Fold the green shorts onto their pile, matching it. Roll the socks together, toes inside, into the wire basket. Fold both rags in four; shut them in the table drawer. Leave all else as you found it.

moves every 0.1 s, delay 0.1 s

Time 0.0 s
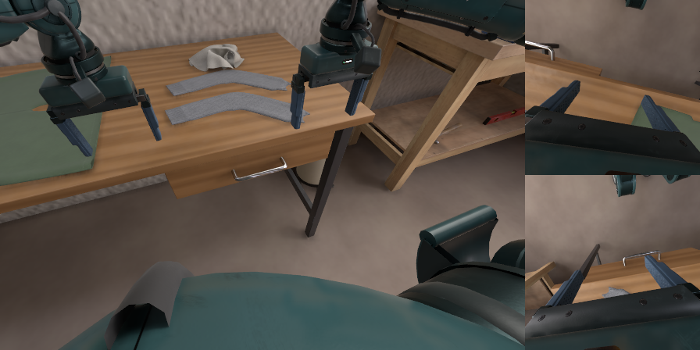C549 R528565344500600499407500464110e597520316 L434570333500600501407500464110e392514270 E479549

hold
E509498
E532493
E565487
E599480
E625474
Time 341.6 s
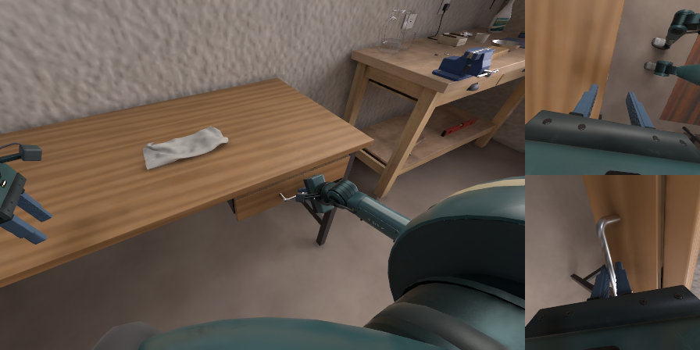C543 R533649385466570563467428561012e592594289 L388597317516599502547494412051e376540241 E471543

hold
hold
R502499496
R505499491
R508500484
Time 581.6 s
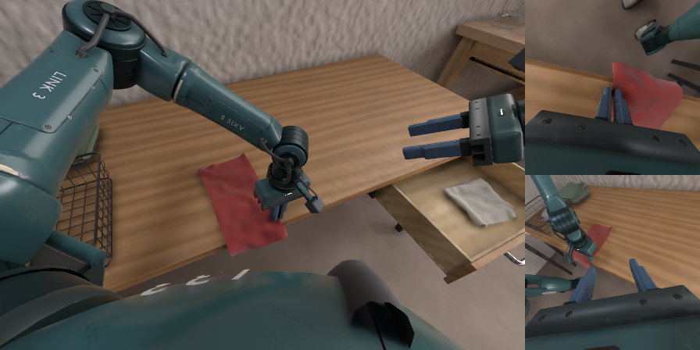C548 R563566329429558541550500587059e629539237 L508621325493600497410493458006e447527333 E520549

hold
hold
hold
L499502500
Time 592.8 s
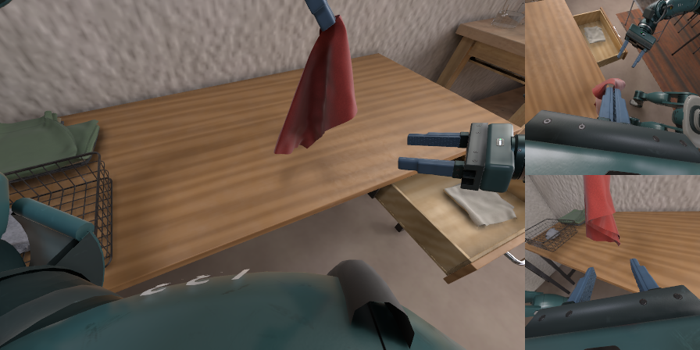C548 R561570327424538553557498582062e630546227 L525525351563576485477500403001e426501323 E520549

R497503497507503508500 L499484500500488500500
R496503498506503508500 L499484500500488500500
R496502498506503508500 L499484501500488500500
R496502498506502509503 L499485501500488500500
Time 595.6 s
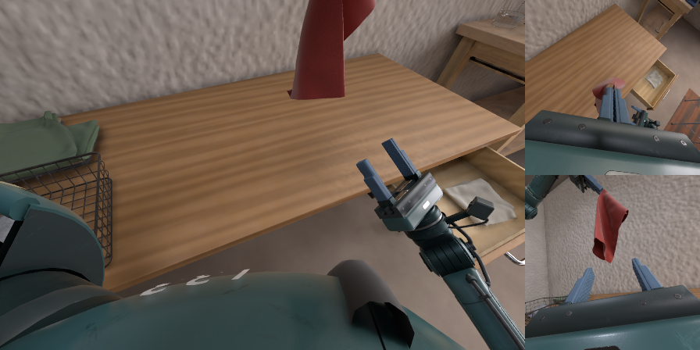C549 R547568325446446564577498564068e594602217 L522488352536576554583500445001e435470296 E520549

R491497504506502505500 L499492500500488500500e513496497
R491497505506502506500 L500493500500488500500e514497499
R491496505507503506500 L500492500500488500500e514498500
R490496504507503506503 L499493500500488500500e514498498
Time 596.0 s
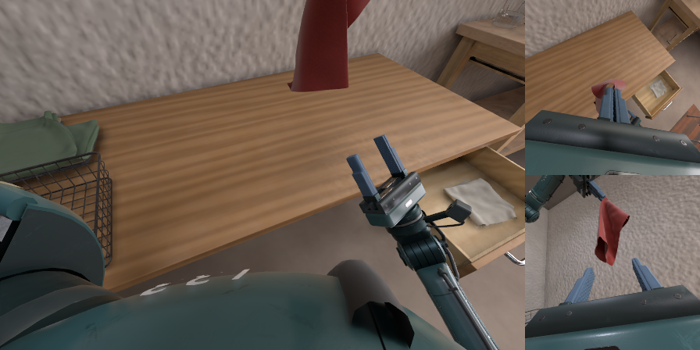C549 R543566327452436560579499561068e584607221 L522485352526576559592499460001e441468295 E520549

R490497505506502505500 L499494500500488501500
R490497505506502505500 L499494500500488501500
R492497504505501504500 L500495500501490500500
R494498503504501503500 L499497500501493500500
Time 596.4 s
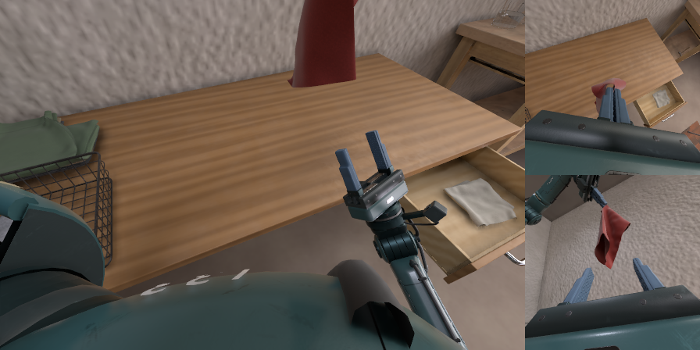C548 R539565329460427555581499558071e574610225 L522482352515577562597500476001e447467293 E520549

L499498500500496500500
R499499500
hold
hold
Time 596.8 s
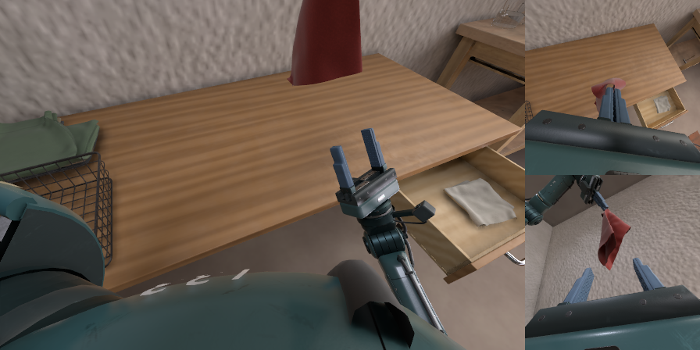C548 R537564330463424553582499557071e571610227 L522481352511576564599500483001e450467292 E520549

hold
hold
hold
hold
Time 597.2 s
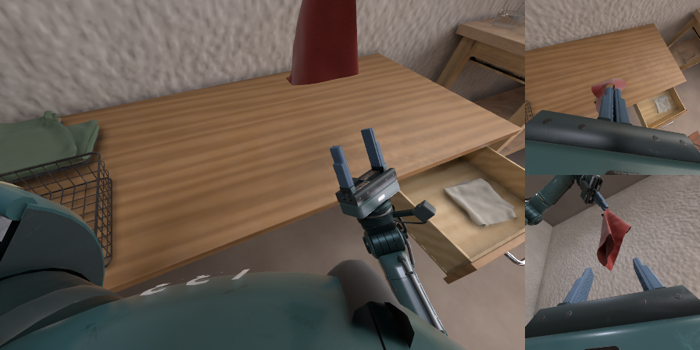C548 R537564330462424553582499557071e571610227 L522481352511576564599500483001e450467292 E520549

hold
hold
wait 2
E496492
E485468
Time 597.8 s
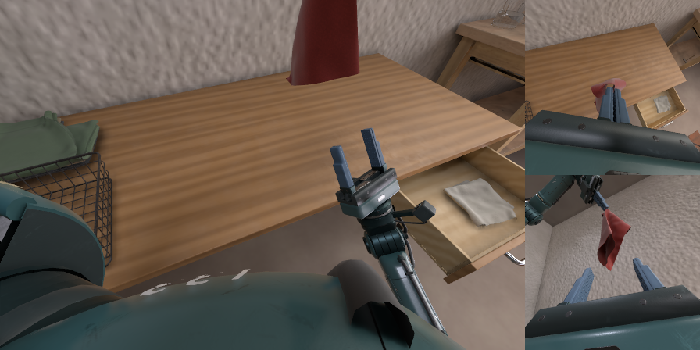C548 R537564330462424553582500557071e571610227 L522481352511576564599500483001e450467292 E520549

E470436
E457407
E452396
E457406
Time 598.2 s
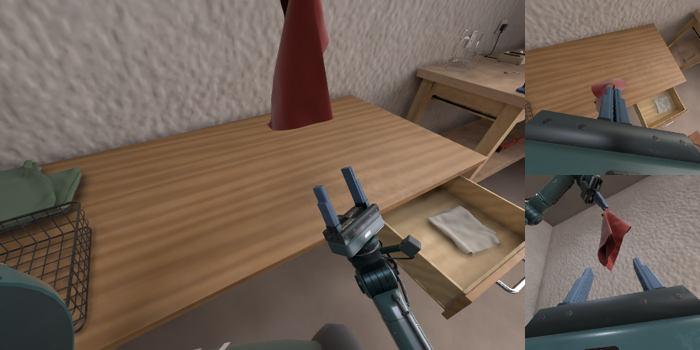C537 R528568330458424549576499565071e571615231 L510486351505576564600500492001e444471284 E515537

E471435
hold
hold
hold
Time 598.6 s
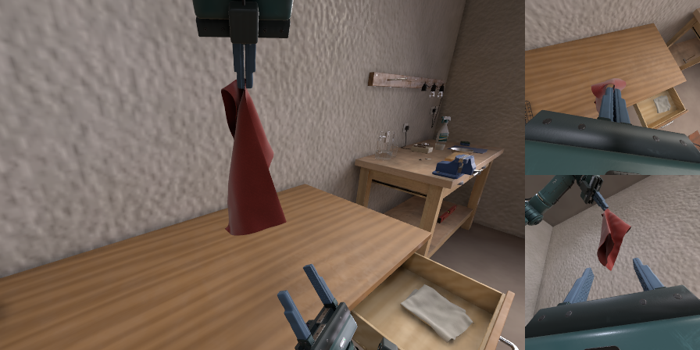C518 R512576331451424543566499575071e570622240 L492493349496576564600500507001e436478273 E506518

hold
hold
hold
hold
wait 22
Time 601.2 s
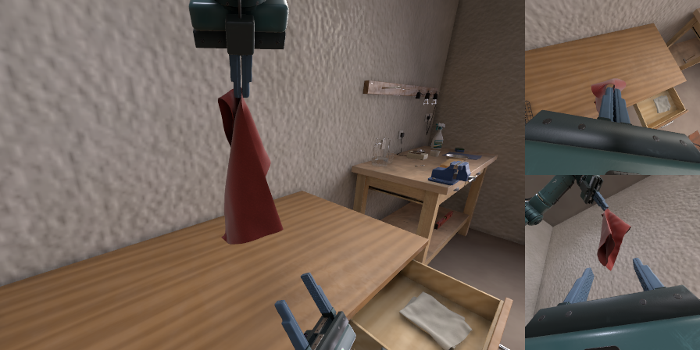C517 R512576331450424542565499576071e570622240 L491493349495576564600500508001e436479273 E506517

hold
hold
hold
hold
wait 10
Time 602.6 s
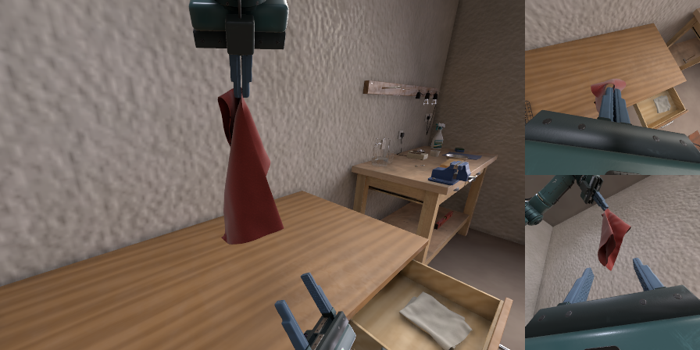C517 R512576331450424542565499576071e570622240 L491493349495576564600500508001e436479273 E506517

hold
hold
hold
hold
hold
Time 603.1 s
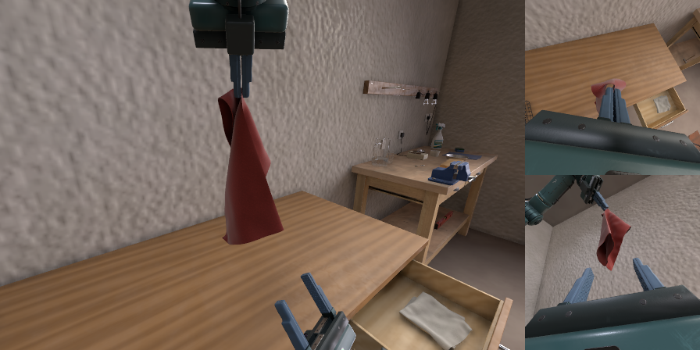C517 R512576331450424542565499576071e570622240 L491493349495576564600500508001e436479273 E506517

hold
hold
hold
hold
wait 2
